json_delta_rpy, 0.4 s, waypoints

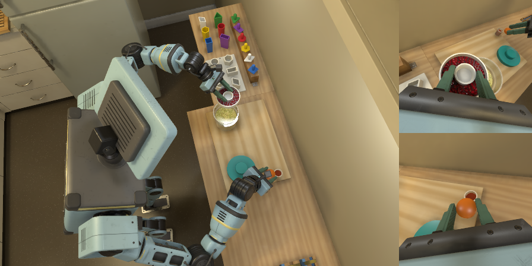R 657 -50 82, 66 38 -65, 50 -87 0, 43. L 540 315 163, 59 -48 -65, -63 -78 0, 45. Base. Camera 418 -425 1456, -2 41 -91, 99 -14 -8

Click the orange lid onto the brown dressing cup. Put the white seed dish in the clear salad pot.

{"right": {"position": {"x": 21.0, "y": 4.4, "z": -2.1}, "grip": 0.30}, "left": {"position": {"x": -9.6, "y": -27.9, "z": -2.1}, "rotation": {"roll": 0.0, "pitch": 0.0, "yaw": -0.1}, "grip": 0.36}, "base": {"forward": -0.1, "left": -0.1, "turn_left": 0.0}}
